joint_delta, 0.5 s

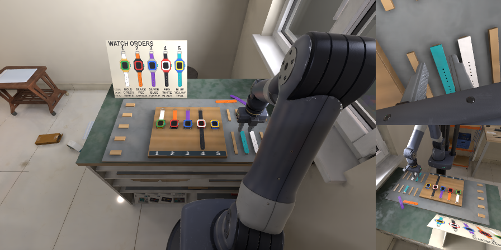R joints 15 33 96 0 51 -15, 464 -106 920, 0 0 -100, 0 -100 0, 34. Torso joints 503. Base. Head 0 52. Camera 16 153 1522, 62 0 -79, 0 -100 0

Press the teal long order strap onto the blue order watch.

R502536513500451498500 B500500500 E500500
